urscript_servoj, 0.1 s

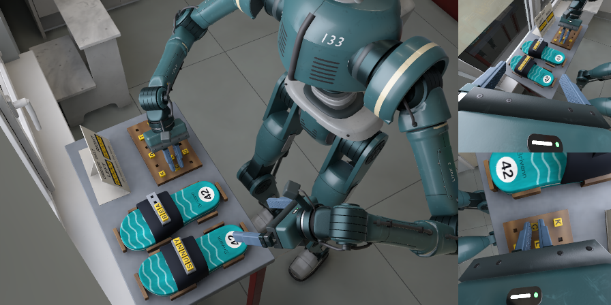R joints 16 41 -35 105 -118 73 -45, 400 -161 30, 8 46 -88, 98 -19 0, 15. L joints 23 52 -8 119 93 -77 131, 439 200 294, 31 -72 -62, -95 -19 -26, 110. Torso joints 466. Base. Camera 772 495 1179, -37 -43 -83, -77 64 1
servoj([0.2789, 0.7136, -0.6141, 1.8310, -2.0565, 1.2738, -0.7938]) # right
rq_move(220) # right
servoj([0.4065, 0.9122, -0.1391, 2.0685, 1.6179, -1.3422, 2.2863]) # left
rq_move(0) # left
set_torso([0.466])
set_base([0.000, 0.000, 0.0000])

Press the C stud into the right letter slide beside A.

servoj([0.2781, 0.7136, -0.6143, 1.8313, -2.0571, 1.2733, -0.7934]) # right
rq_move(254) # right
